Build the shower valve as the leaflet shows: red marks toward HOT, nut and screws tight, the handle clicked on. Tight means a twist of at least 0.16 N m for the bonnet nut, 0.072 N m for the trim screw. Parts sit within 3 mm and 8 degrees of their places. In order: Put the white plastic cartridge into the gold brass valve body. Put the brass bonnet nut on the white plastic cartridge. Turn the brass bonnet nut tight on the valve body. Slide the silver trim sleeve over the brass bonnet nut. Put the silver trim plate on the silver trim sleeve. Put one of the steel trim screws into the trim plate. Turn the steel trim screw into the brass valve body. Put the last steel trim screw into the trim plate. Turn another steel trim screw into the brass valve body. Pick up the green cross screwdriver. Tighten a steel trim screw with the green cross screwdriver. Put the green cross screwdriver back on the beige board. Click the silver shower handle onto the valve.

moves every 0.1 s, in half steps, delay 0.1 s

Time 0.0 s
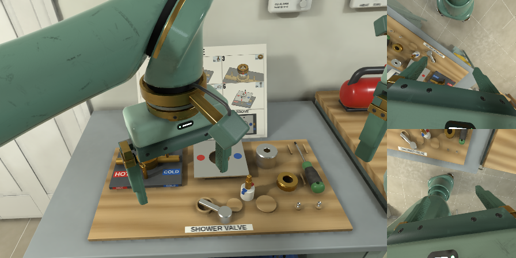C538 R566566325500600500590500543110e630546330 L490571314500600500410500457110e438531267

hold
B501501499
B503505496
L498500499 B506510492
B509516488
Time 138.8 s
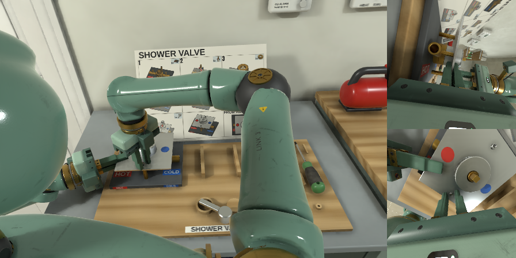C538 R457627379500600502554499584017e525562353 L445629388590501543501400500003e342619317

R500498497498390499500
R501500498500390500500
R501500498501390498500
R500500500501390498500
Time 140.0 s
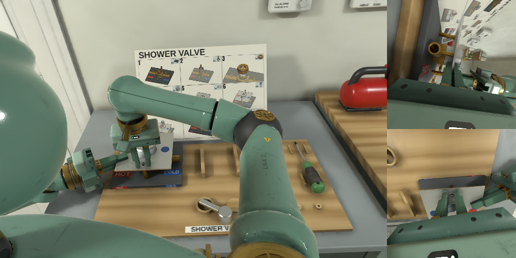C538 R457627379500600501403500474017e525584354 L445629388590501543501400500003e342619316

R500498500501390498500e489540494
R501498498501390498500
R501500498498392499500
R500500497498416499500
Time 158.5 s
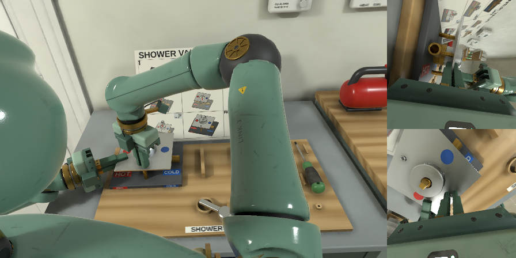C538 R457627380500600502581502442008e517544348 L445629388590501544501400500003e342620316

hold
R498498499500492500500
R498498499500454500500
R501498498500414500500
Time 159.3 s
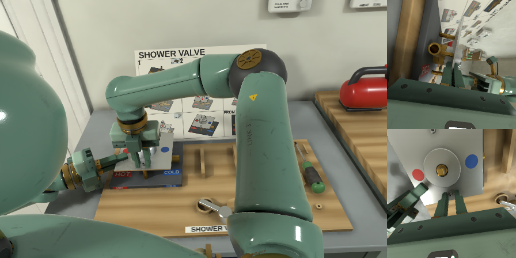C538 R457627379500600501599500510017e521552351 L445629388590501544501400500003e342619316

R500500497501390498500
R498500499501392498500
R498498499500392497500
R501498498500390497500
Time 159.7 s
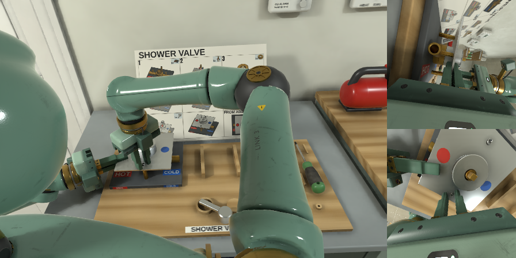C538 R457627379500600501562499578017e524560353 L445629388590501544501400500003e342620316

R501500498500390500500
R501500498500390500500
R500500500501390498500
R498500499500392497500
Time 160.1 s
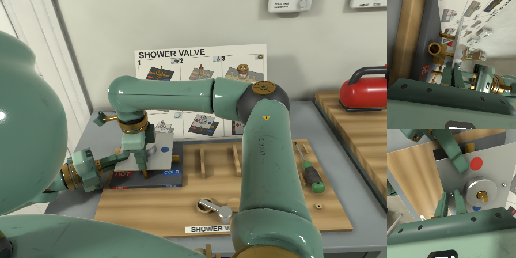C538 R457627379499600501497499600017e526568354 L445629388590501544501400500003e342619316

R500500497498390499500
R501498498498390499500
R501500498501392498500
R498500499501390498500
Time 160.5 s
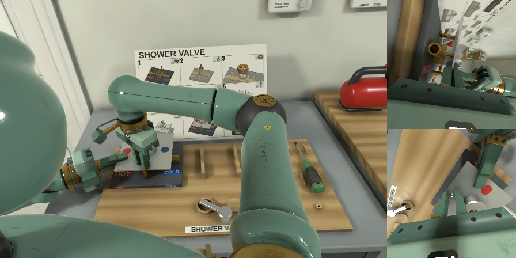C538 R457627379500600501420499560017e526576354 L445629388590501544501400500003e342619316

R498500499500390500500
R501498498498390499500
R501498498501388498500
R500498497501388498500e491542496
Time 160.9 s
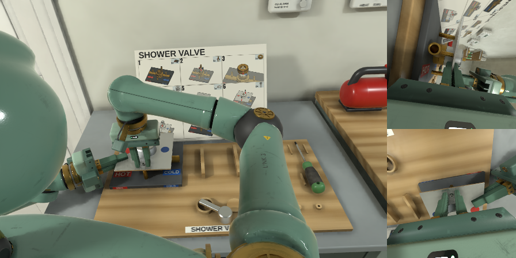C538 R457627379500600501400500494017e525583354 L445629388590501544501400500003e342619316

R498500499500390500500
R498500499498390499500
R501500498500390497500
R501500498501398498500
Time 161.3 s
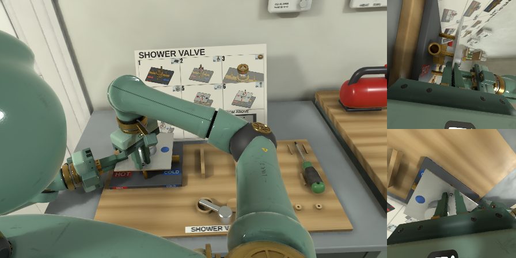C538 R457627379499600501435500424017e523591353 L445629388590501544501400500003e342619316

R501500498500434500500
R500498500500476500500
hold
hold
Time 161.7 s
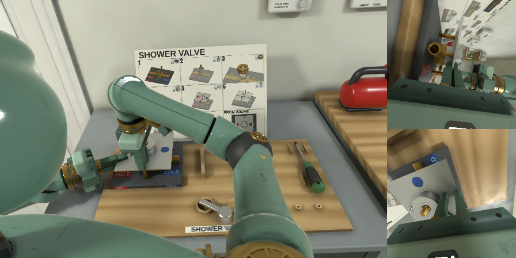C538 R457627379500600501489501401017e521595352 L445629388590501544501400500003e342620316

R501500498500500500483
hold
hold
hold
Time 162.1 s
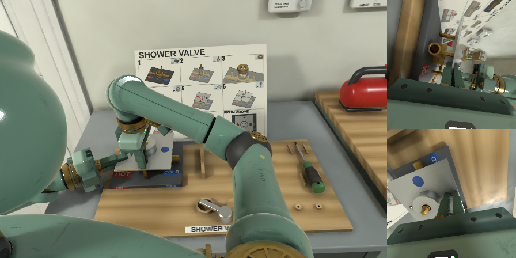C538 R457627379500600501489501401008e521595352 L445629388590501544501400500003e342619316

R500500497500508500500
R500500497500546500500
R500500497500586500500
R501500496500606500500
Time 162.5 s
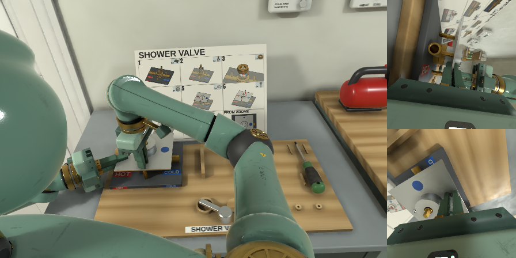C538 R457627379500600502476501403007e522594353 L445629388590501544501400500003e342619316

R501500496500610503500
R501500496500610503500
R501500496499610502500
R501500496498610499500
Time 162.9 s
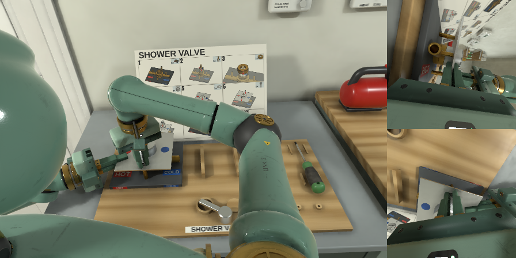C538 R457627379499600502410500456007e525586354 L445629388590501544501400500003e342619316

R501500496500612500500e503466502
R501500496499612502500
R501500496499612502500
R501500496499610502500
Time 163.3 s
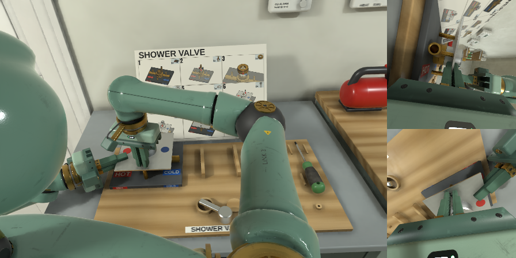C538 R457627379499600502406499534007e526578354 L445629388590501544501400500003e342620316

R501500496499610502500
R501500496499612502500
R501500496500612500500
R501500496500612500500
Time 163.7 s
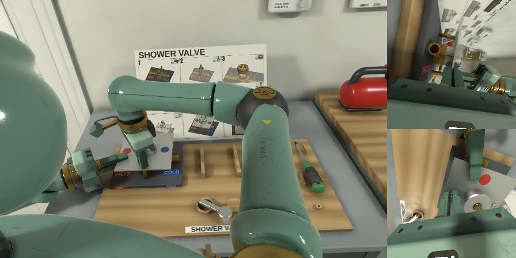C538 R457627379499600502450498586007e526571354 L445629388590501544501400500003e342620316

R501500496499612502500
R501500496499610502500
R501500496499612502500
R501500496500612500500
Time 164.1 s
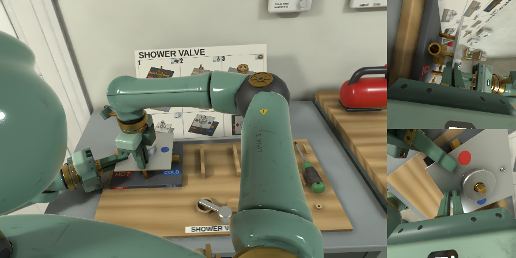C538 R457627379500600502537499593007e525563353 L445629388590501544501400500003e342620316

R501500496500612500500
R501500496499610502500
R501500496499612502500
R501500496500610500500
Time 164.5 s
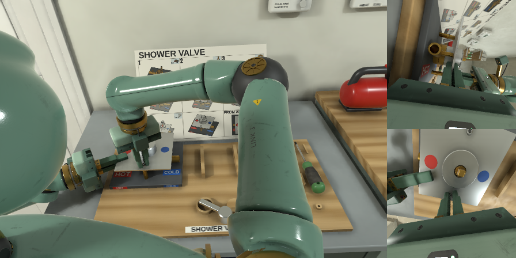C538 R457627379499600501593500538007e522555352 L445629388590501544501400500003e342620316

R501500496500610500500
R501500496500612500500
R501500496500604500500
R502500497502568501500
